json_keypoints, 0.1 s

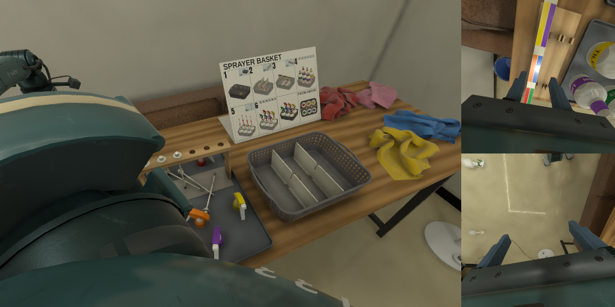R 363 -314 1120, 0 0 -100, 0 100 0, 110. L 28 805 951, -1 0 -100, -27 -96 0, 42. Base. Head 50 45. Camera 81 62 1383, 45 54 -71, 77 -64 0
{"right": {"points": [362.8, -314.5, 1240.2, 362.9, -379.5, 1120.2, 362.8, -249.5, 1120.2]}, "left": {"points": [29.5, 805.2, 1071.1, 19.9, 775.1, 951.2, 36.7, 835.0, 950.9]}, "base": [0.0, 0.0, 0.000], "head": [0.872, 0.787]}

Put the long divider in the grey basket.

{"right": {"points": [363.0, -314.6, 1239.2, 363.0, -379.6, 1119.2, 362.9, -249.6, 1119.3]}, "left": {"points": [22.1, 811.6, 1057.9, 12.0, 782.2, 937.9, 29.0, 841.9, 937.9]}, "base": [0.0, -0.3, 0.000]}
